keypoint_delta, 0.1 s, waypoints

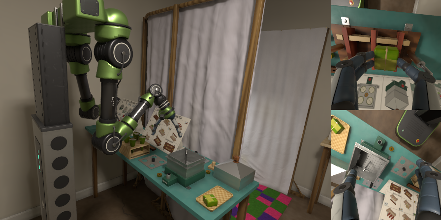R 29 363 993, 5 100 3, -97 4 24, 126, tips 0 -75 146, 12 74 147, -12 74 147. L -447 535 1624, 2 100 -2, -65 3 76, 46, tips 0 31 145, 12 -32 146, -12 -32 146. Base. Camera 1436, 1 23 97, 100 -6 0

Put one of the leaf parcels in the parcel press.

R501500499498501502498499501t500501500i500500500m500500499 L500503500509499489490500511t500477493i500519496m500521494 B500501500
